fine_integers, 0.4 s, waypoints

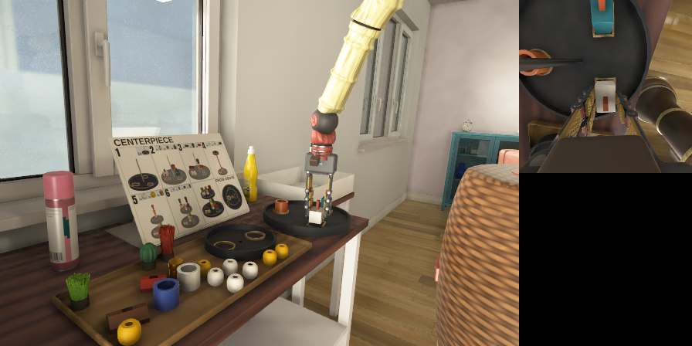R 552 -302 67, 0 1 -100, -98 -18 0, 37. Base. Camera 198 611 361, 53 -83 -19, -84 -54 4
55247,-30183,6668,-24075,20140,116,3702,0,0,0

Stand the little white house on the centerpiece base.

55204,-30062,5565,-24075,20137,119,3393,-1,3,0
